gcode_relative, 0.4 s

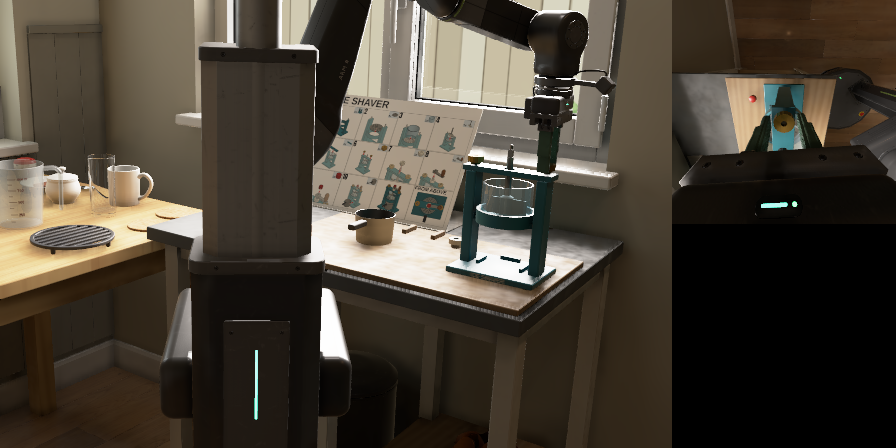R 242 -506 233, 0 0 -100, -83 56 0, 37. Base. Camera -1136 -4 505, 96 -9 -27, -9 -100 3

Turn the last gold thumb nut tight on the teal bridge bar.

G91 G1 X-0.2 Y-0.7 Z0.2 A0.0 B-0.1 C40.8 S0.3
